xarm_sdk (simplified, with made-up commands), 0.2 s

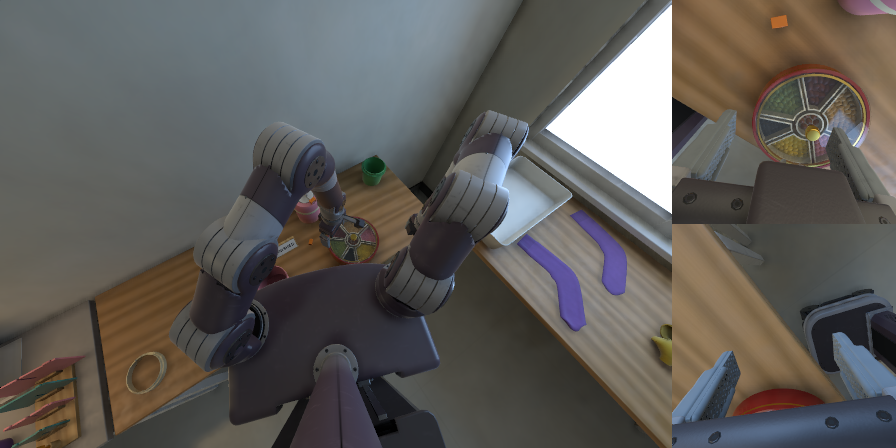R 261 -381 100, 0 0 -100, -99 12 0, 94. L 326 -81 169, 1 -1 -100, 74 -68 2, 94. Base. Camera 2 -17 908, 43 -10 -90, -23 -97 0
right.set_servo_cartesian([261.3, -380.8, 99.5, 179.9, 0.3, -97.1])
right.set_gripper_position(850)
left.set_servo_cartesian([325.7, -81.4, 169.4, 179.1, 0.3, 47.4])
left.set_gripper_position(848)
base.move(0.0, 0.0, 0.0)

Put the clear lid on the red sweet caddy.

right.set_servo_cartesian([261.7, -380.9, 99.5, 179.9, 0.2, -97.1])
left.set_servo_cartesian([322.4, -41.8, 175.4, 179.9, 0.0, 47.4])
left.set_gripper_position(850)
